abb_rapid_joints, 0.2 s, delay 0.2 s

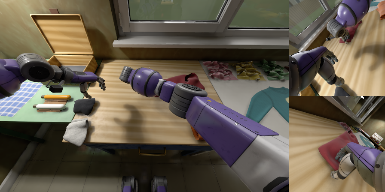R joints 88 -6 -79 49 24 -103 120, 588 -25 797, 3 -8 -100, 39 -92 8, 43, tips 15 18 124, 21 76 125, 4 76 125, -12 76 122. L joints 124 74 -111 116 85 -40 0, 473 240 922, 0 0 -100, -74 67 0, 60, tips 15 -9 124, 21 -85 126, 4 -84 126, -13 -85 122. Torso joints 420. Base. Head 0 53. Camera 165 0 1293, 61 0 -79, 0 -100 0
T_ROB_R: MoveAbsJ [88.5,-5.6,-78.7,48.8,23.6,-103.3,119.6], vmax, fine, tool0;
T_ROB_R: g_MoveTo 43.0;
T_ROB_R: Set_thumb [14.9,17.9,124.4];
T_ROB_R: Set_index [20.8,76.2,125.2];
T_ROB_R: Set_middle [3.9,75.8,125.4];
T_ROB_R: Set_ring [-12.5,76.0,121.6];
T_ROB_L: MoveAbsJ [124.5,74.5,-111.2,116.2,85.5,-39.6,-0.1], vmax, fine, tool0;
T_ROB_L: g_MoveTo 59.8;
T_ROB_L: Set_thumb [15.0,-9.4,124.5];
T_ROB_L: Set_index [21.2,-84.6,125.8];
T_ROB_L: Set_middle [4.1,-83.9,125.8];
T_ROB_L: Set_ring [-12.8,-85.2,121.7];
Set_torso [419.7];
Set_base [0.0,0.0,0.0];
Set_head [0.0,52.6];

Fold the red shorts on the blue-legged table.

T_ROB_R: MoveAbsJ [88.5,-5.7,-78.7,48.6,23.6,-103.2,119.6], vmax, fine, tool0;
T_ROB_R: g_MoveTo 30.4;
T_ROB_R: Set_thumb [14.9,23.1,124.4];
T_ROB_R: Set_index [20.8,68.7,125.2];
T_ROB_R: Set_middle [3.9,68.1,125.5];
T_ROB_R: Set_ring [-12.5,68.3,121.6];
T_ROB_L: g_MoveTo 59.5;
T_ROB_L: Set_thumb [15.1,-9.7,124.5];
T_ROB_L: Set_index [21.2,-84.4,125.8];
T_ROB_L: Set_middle [4.1,-84.0,125.7];
T_ROB_L: Set_ring [-12.8,-85.1,121.7];
Set_base [0.0,-0.2,0.0];
